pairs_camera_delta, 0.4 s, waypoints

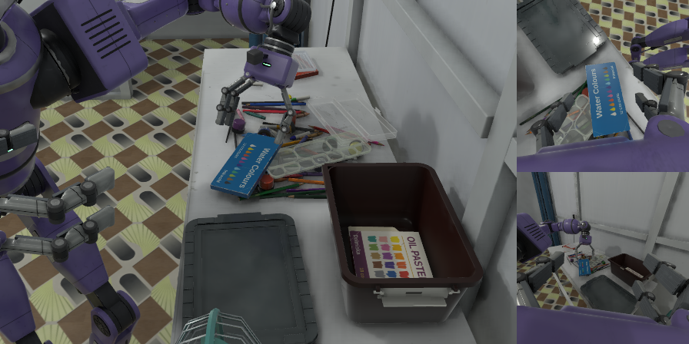R -206 -11 569, 62 -41 67, 76 50 -41, 128. L -15 -86 1068, -31 94 14, -91 -34 24, 110. Camera 693, 0 -81 -59

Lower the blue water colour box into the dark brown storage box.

R: position x=+0 y=+0 z=+0 | L: position x=-15 y=+67 z=+22 rotation rx=+0.7 ry=-0.4 rz=+0.7
